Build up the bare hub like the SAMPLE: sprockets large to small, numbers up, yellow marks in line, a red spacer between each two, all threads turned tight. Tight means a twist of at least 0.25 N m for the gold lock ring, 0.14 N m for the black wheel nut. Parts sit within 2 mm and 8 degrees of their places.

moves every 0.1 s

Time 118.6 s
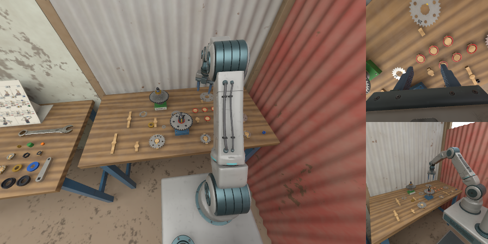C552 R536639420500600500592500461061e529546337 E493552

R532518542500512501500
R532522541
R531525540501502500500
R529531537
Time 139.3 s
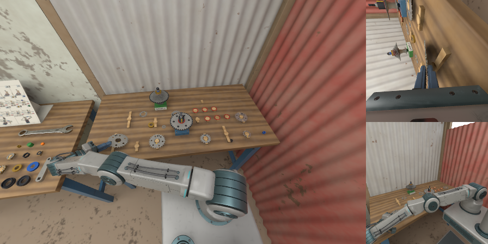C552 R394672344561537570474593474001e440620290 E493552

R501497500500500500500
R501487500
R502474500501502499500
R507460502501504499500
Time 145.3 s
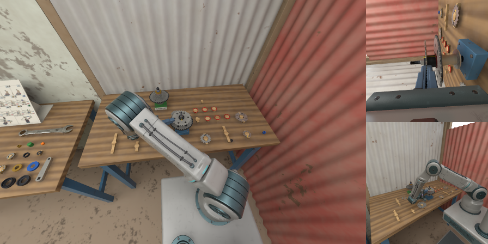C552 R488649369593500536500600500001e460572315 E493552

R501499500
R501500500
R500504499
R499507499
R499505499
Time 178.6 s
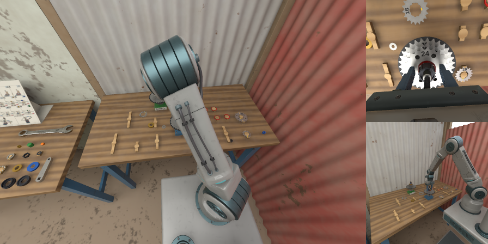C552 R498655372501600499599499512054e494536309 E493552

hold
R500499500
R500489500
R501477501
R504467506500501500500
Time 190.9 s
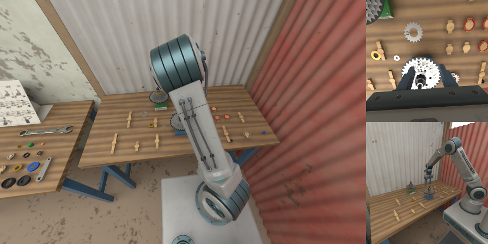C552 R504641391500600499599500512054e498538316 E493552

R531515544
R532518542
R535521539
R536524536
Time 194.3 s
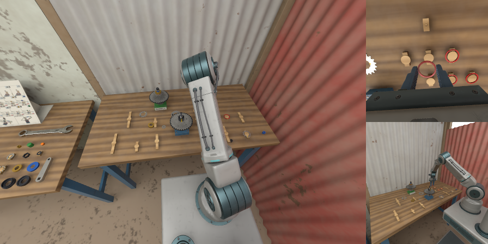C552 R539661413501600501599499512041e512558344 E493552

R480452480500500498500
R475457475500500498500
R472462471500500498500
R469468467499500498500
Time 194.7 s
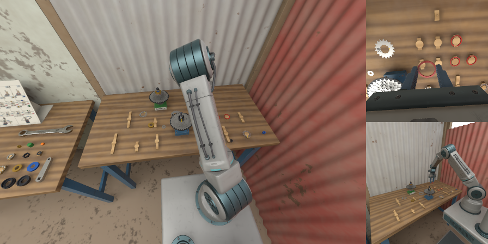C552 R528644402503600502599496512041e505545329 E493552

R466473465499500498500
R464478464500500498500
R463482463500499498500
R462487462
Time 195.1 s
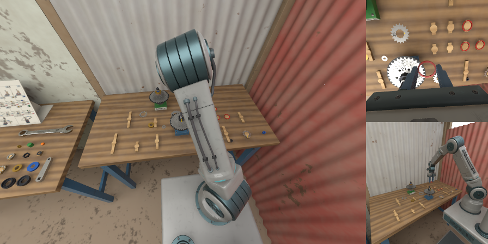C552 R513635387506600502599494513041e501535312 E493552

R462493462500500499500e491486464
R464502463500501498500
R468512467
R480523481
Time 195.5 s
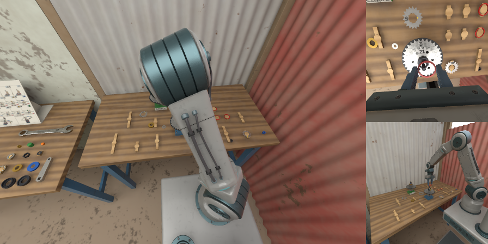C552 R499638373508600502599491512041e497530300 E493552

R493529494
R500527500
R501520500
R500511499
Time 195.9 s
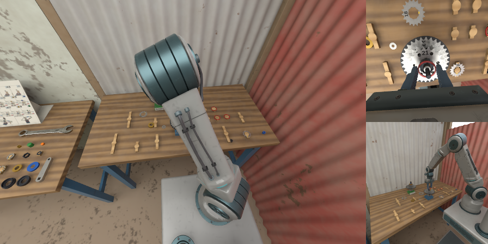C552 R498648372508600501599492512041e493533303 E493552

hold
R500500501
hold
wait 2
R500500500500500499500
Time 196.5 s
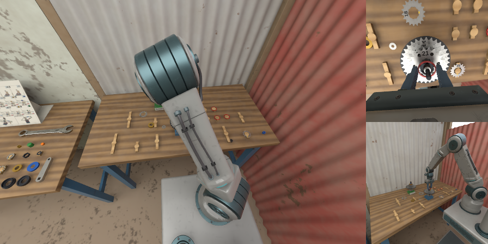C552 R498648372508600501599492512041e493534304 E493552

R499502500500500497500
R500502501501499496500
R502502501
R504501500500500500500
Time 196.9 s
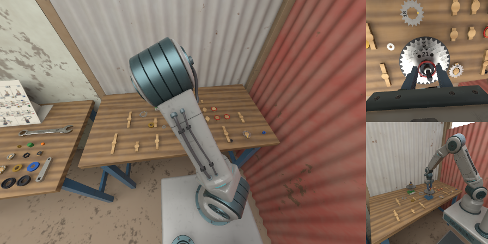C552 R499649373512599502598488513041e491535304 E493552

R503501500499501503500
R502501500499500505500
R502502500499500506500
R501502500499500506500
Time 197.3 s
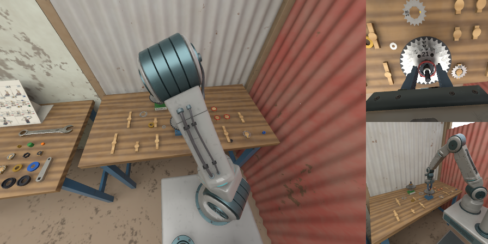C552 R499649372504600501599496513041e495534305 E493552

R501502500499500505500
R500502500500500503500
R500504500
R500506500
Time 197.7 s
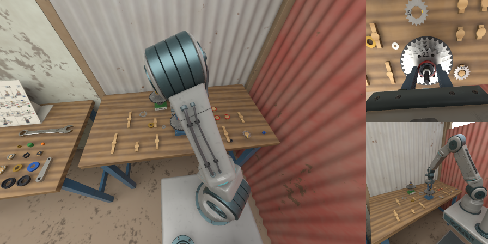C552 R498651372500600501599500513041e497533307 E493552

R500507500
R500506500
R500506500
R500506500
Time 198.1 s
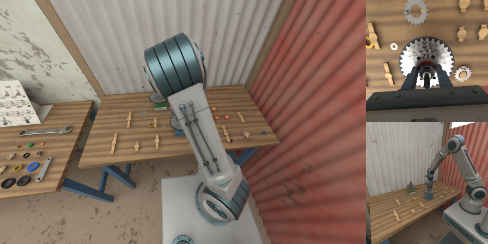C552 R498653372501600501599499513041e496534308 E493552

hold
R500501500500500501500
hold
hold
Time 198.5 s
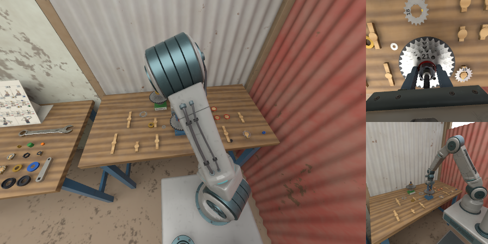C552 R498653372500600501599500513041e496535309 E493552

R500500500
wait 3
R500500500500500500513
hold
hold
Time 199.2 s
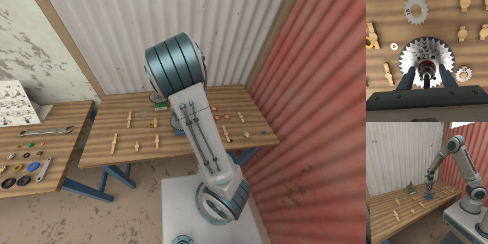C552 R498653372500600501599500513054e496535309 E493552

hold
hold
R500491500
R500479500
R499471503500497500500
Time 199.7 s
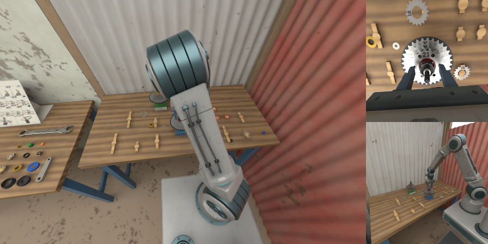C552 R498648373500600501599500513054e497533306 E493552

R498470508500494500535
R495478516500489500500
R493488521500484500500
R492497524499481499500
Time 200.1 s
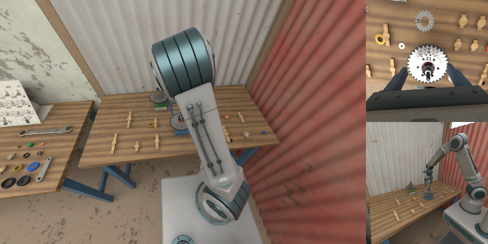C552 R496640379500600500595500531089e500532306 E493552

R492501525499481500500
R492503525500481500500
R493504524501481500500
R493507523500481500500
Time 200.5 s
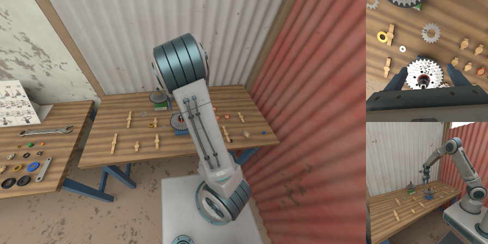C552 R493641390500600500583500556089e498536314 E493552

R493509523500482500500
R493510524500482500500e495516520
R493511523500482500500e495516519
R493513521500481500500
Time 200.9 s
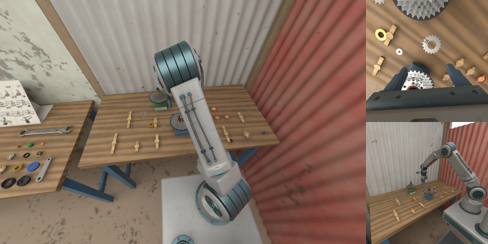C552 R490646399500600499565500576089e497543323 E493552

R494515520500481501500
R495516519500482501500
R495517519501482500500
R495519517501481500500
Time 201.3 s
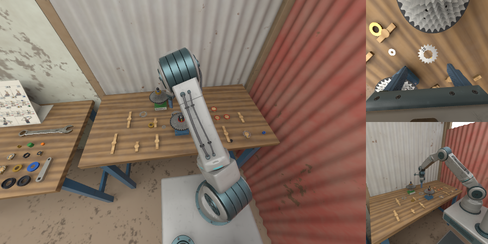C552 R488653407500600500543500590089e497550331 E493552

R496520514500481500500
R498522511500482500500
R498523508501482500500
R499524502501481500500
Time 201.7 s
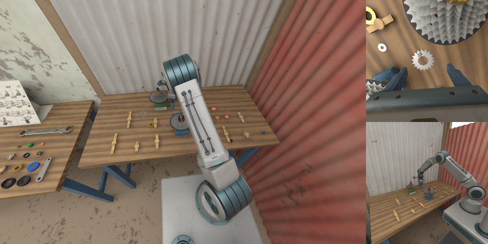C552 R487662411500600500517500599089e498557337 E493552

R501524497500481500500
R504523492500481500500
R505521487500482500500e503501502
R505517487500486500500e501500500
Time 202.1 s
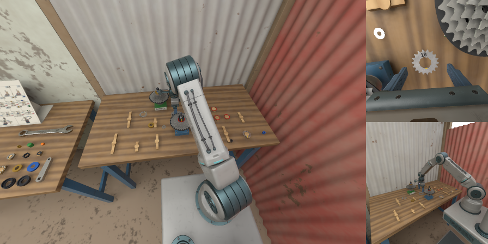C552 R488671408500600500490501600089e500559340 E493552

R503514491500491500500
R501510496
R501505498500499500500
hold
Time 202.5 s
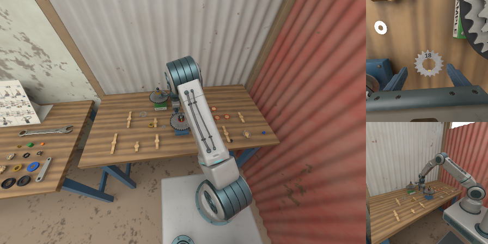C552 R489675406500600500485500599089e500559340 E493552

hold
hold
R500501501
R500503501
R500506502
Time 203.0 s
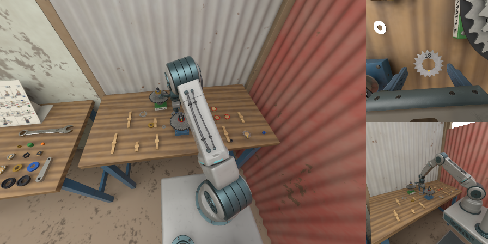C552 R489676406500600500485500599089e500560341 E493552

R500506502
R500506502
R500506501
R500506501
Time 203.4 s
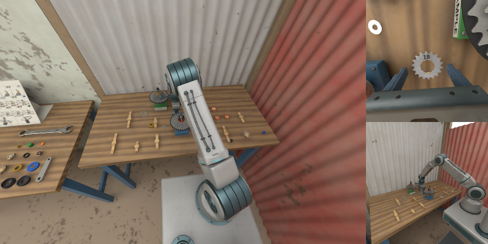C552 R489678407500600500485500599089e500562342 E493552

R500506501
R500505500
R500506500
R500505500
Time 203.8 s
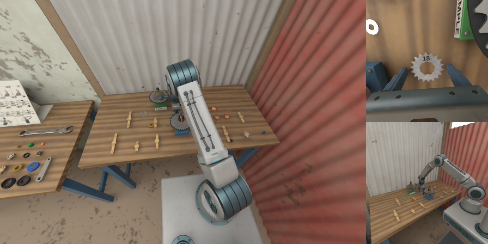C552 R489681407500600500485500599089e499563343 E493552

R500505500
R500503500
R501503500
R501502500
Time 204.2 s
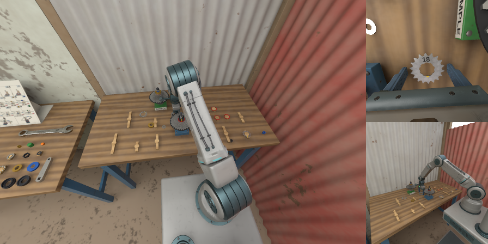C552 R489682407500600500485500599089e499564344 E493552

R500503500
R500500500
hold
hold
hold
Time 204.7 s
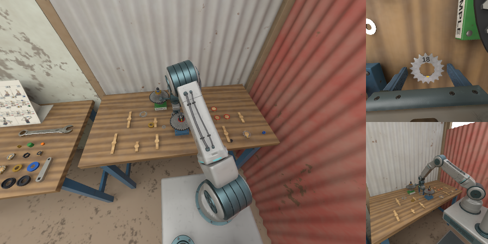C552 R489682407500600500485500599089e499564344 E493552

hold
hold
hold
R501501500500500500474
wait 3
R500499500
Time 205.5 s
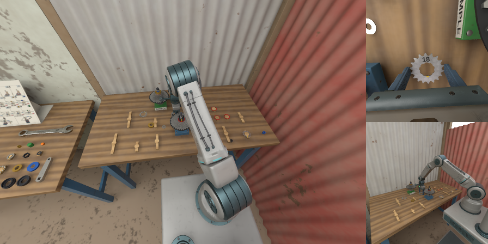C552 R489682407500600500485500599075e499564344 E493552

R500490500501503500500
R500478500501507500500
R500469499501513500500
R500467498501517500500
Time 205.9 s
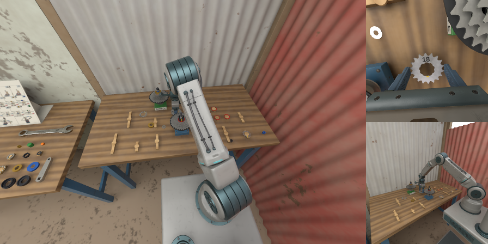C552 R489673407501600501498499600075e499560340 E493552

R501468498501519500500
R501468497500519500500
R502469495500519500500
R502469494501519500500
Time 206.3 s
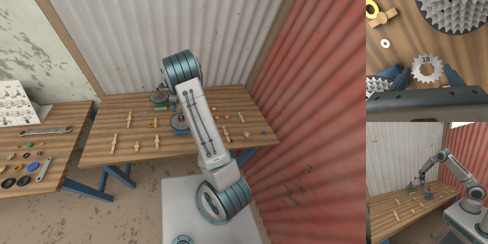C552 R489660405501600502525498597075e499552334 E493552

R502469492501519500500
R502470491501519499500
R503471490501519499500e494485480
R503471488501519499500
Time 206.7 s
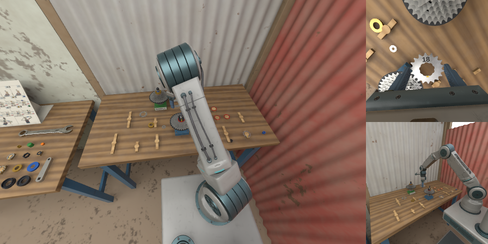C552 R490647401502600504551496586075e497545326 E493552

R504472486501519500500
R505474483500519500500
R506476482500519499500
R506478480500519499500
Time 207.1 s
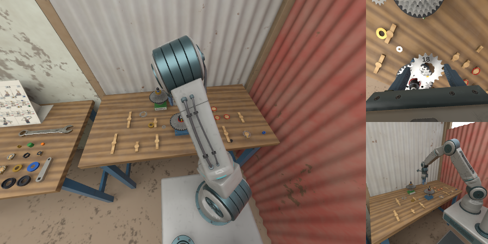C552 R492637394504600504573495568075e497538316 E493552

R506482477501519499500
R507484475501519499500
R507488473500519499500
R508493472500519499500
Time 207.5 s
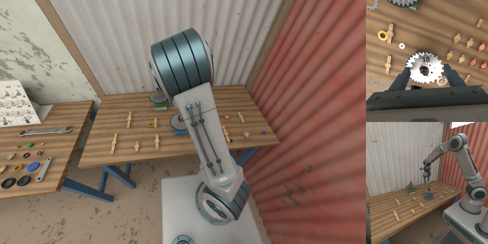C552 R495631384506600503589493546075e499532306 E493552

R508500473500519499500
R508505474500519499500
R506513478500519499500e495498488
R504521484501518499500
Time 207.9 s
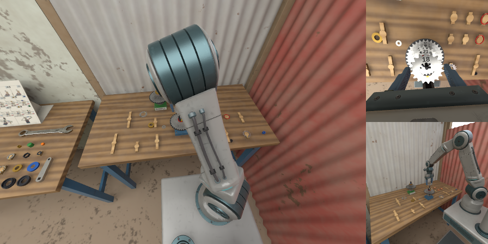C552 R498635374508600502598492520075e500529299 E493552

R502528491500512499500
R501530497
R501527500
R500520500
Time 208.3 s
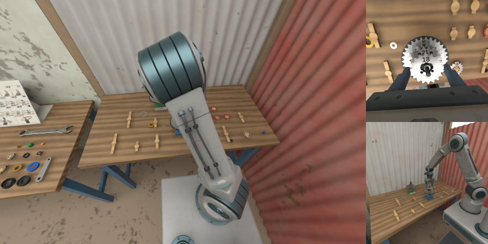C552 R498646372509600501599491513075e495532303 E493552

R500510500
hold
R500500500
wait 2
R499501500
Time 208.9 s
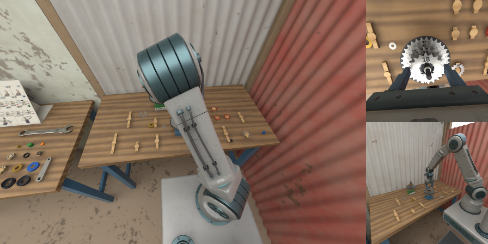C552 R498648372509600501599491513075e494533304 E493552

R498502499501501499500
R499502499
hold
R503501500
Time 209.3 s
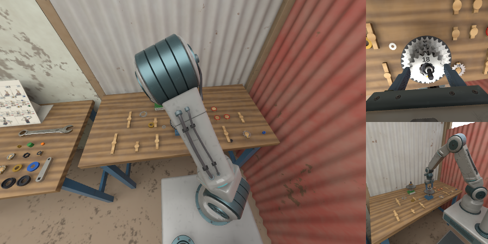C552 R498648372510600502599490512075e493534304 E493552

R504501501
R503501501
R503501502
R503501503500500500500
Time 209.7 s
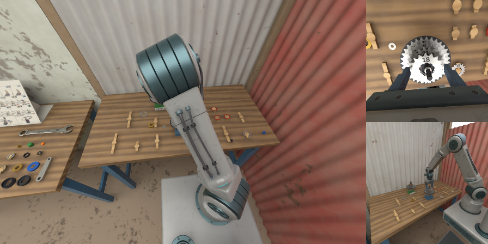C552 R498648372509600502599491512075e494534304 E493552

R502501504500500501500
R501501502500500503500
R501501502500500504500
R501502502500500506500
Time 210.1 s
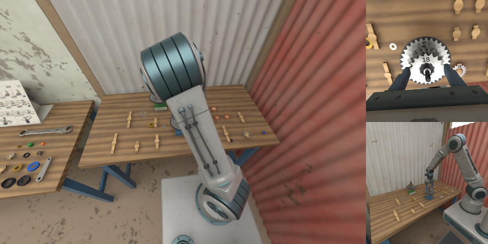C552 R499649373505600501599494512075e496533306 E493552

R500502501499500506500
R500503501500500504500
R500505501
R500506500
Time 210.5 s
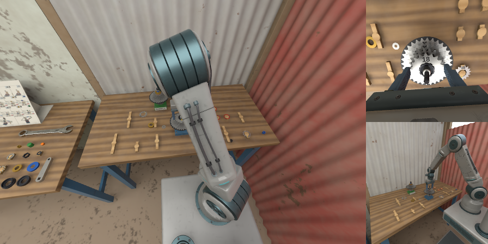C552 R498650373499600500599500512075e498533307 E493552

R500506500
R500506500
R500505500
hold
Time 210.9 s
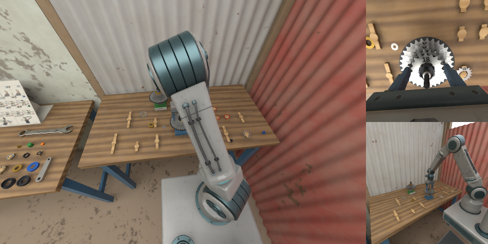C552 R498653373500600501599500512075e498534309 E493552

hold
R500501500500500500513
hold
hold
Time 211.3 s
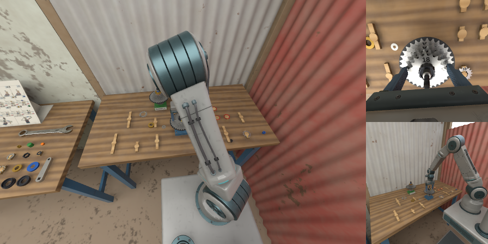C552 R498653373500600501599500512088e497534309 E493552

hold
R500495500
R500484500
R501473503
R503469512
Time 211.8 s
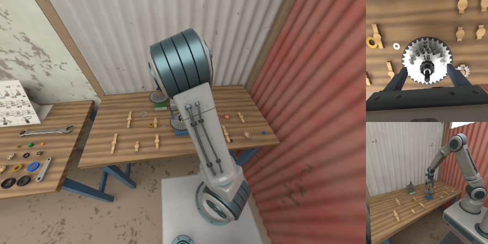C552 R498647373500600501599500512088e499532306 E493552

R509473524500500500466e502501503
R520486534
R530498537
R538507536
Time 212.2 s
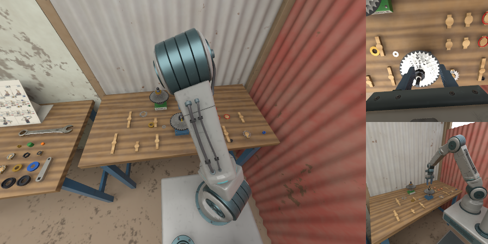C552 R506640385500600501599500512054e501534311 E493552

R541511531
R543514526500500500500
R544516523
R545519520
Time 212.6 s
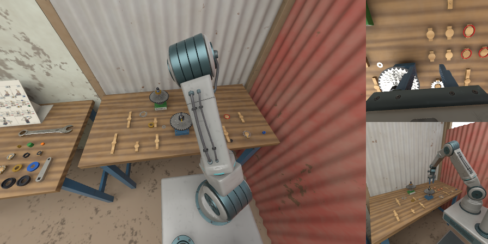C552 R523646397499600500599501512054e506540324 E493552

R546521517
R546522514500500500500e517518527
R546524510
R545527506
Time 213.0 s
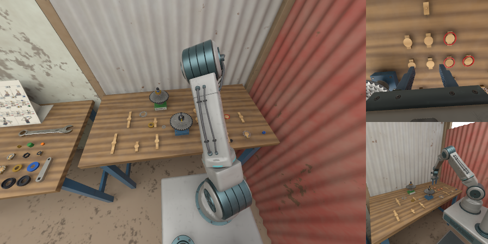C552 R542655402499600500599501512054e514548336 E493552

R542528501
R537529494
R529528488
R520525484500500499500
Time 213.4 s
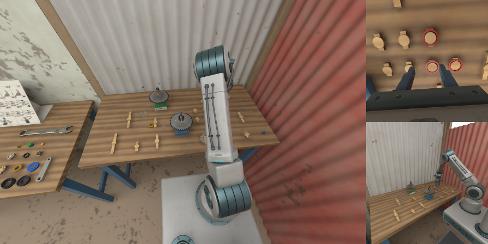C552 R558667400499600500599501512054e523553342 E493552

R511521484
R505516488
R502511493
R500506497
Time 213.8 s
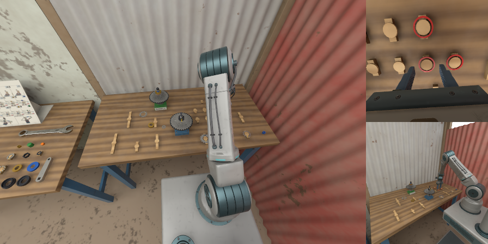C552 R561674395500600500599500512054e525554344 E493552

hold
hold
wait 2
R500505502
R500510504
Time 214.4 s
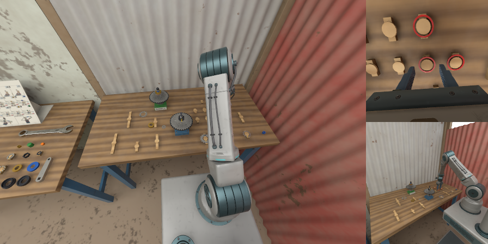C552 R561675396500600500599500512054e525555344 E493552

R500512503
R500509501
R500505500
hold
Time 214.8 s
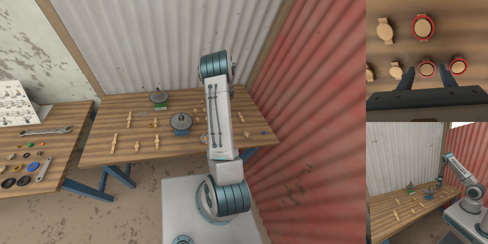C552 R561679396500600500599500512054e526558346 E493552

hold
hold
R499499500500500501475
hold
